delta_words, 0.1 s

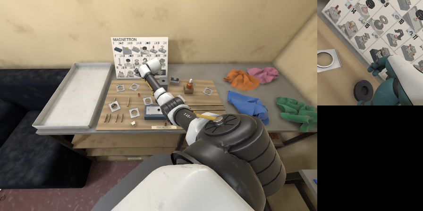R -70 612 686, 0 100 0, -27 0 96, 66, tips 15 9 124, 24 90 126, 6 89 125, -10 40 66, -21 39 59. Base. Head -41 53. Camera 677, 0 80 60, 100 0 0

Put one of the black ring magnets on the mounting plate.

R right 11 down 12 away 8 ccw 1 close 1t500497500i500497500m500499500r500500501l500500499 B500500500 E500500
